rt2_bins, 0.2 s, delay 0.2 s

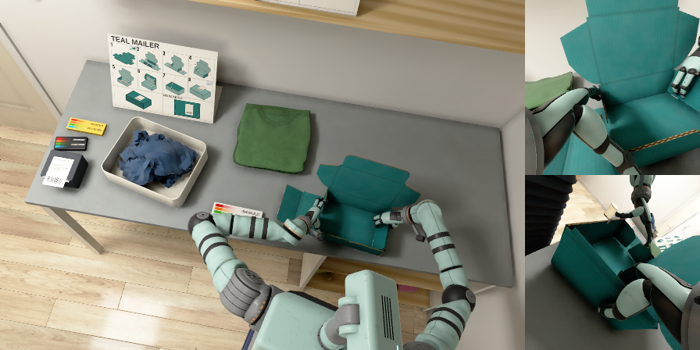R 539 -113 34, 0 0 -100, -16 99 0, 25, tips 12 20 105, 18 59 105, 3 58 105. L 457 94 67, 20 -59 -79, -97 -24 -6, 81, tips 13 31 89, 18 -110 90, 3 -111 91. Base. Camera -124 168 1496, 41 13 -90, 39 -92 5

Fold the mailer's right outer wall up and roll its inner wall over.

0 128 128 128 128 128 128 177 128 128 128 128 128 128 127 128 128 129 128 127 128 128 128 2 128 129 127 128 128 128 128 128 128 128 128 128
